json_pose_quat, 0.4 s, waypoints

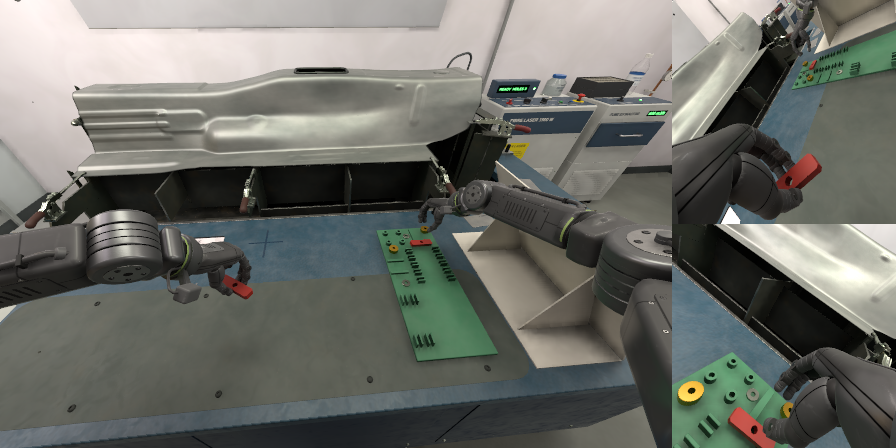R 707 -265 846, 3 18 -98, 97 24 7, 28, tips 12 19 104, 20 59 105, 5 59 105, -8 34 56, -18 33 50. L 426 188 937, 0 0 -100, -86 50 0, 15, tips 13 -25 104, 20 -53 105, 6 -52 105, -8 -35 48, -18 -34 43. Base. Head 0 40. Camera 140 0 1328, 76 0 -65, 0 -100 0
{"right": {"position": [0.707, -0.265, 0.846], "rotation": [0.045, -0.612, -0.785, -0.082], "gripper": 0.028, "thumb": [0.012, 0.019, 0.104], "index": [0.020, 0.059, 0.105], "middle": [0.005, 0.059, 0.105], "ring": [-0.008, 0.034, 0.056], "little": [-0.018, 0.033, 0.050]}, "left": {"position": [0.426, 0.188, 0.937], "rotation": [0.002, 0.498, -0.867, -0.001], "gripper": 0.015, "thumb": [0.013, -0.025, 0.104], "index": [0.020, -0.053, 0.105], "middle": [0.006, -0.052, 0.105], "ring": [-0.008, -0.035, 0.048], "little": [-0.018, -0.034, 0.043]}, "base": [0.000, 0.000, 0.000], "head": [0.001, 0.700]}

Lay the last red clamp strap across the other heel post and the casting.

{"right": {"position": [0.708, -0.265, 0.831], "rotation": [0.041, -0.613, -0.784, -0.084], "index": [0.020, 0.060, 0.105], "ring": [-0.008, 0.034, 0.055]}, "left": {"position": [0.426, 0.188, 0.938], "gripper": 0.001, "thumb": [0.014, -0.042, 0.099], "index": [0.019, -0.045, 0.103], "middle": [0.005, -0.044, 0.101], "ring": [-0.008, -0.034, 0.048]}, "head": [0.003, 0.699]}
